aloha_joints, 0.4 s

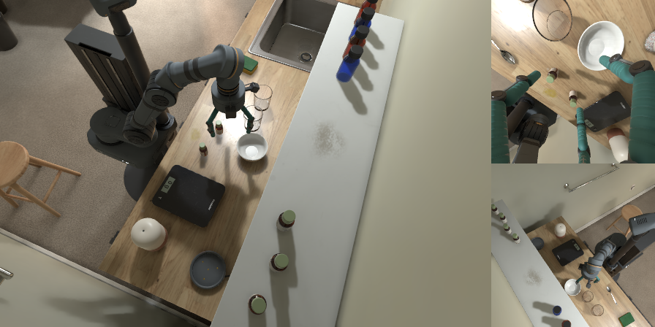R joints -94 -14 25 40 -65 153 42, -56 490 129, 1 0 -100, -1 100 0, 128. Torso joints 581. Camera 415 725 959, -39 -14 -91, -39 92 3
[-1.639, -0.243, 0.434, 0.705, -1.138, 2.678, 0.737, 1.00, 0.581]

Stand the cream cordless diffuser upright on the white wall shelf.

[-1.586, -0.345, 0.331, 0.876, -1.121, 2.507, 0.718, 1.00, 0.582]
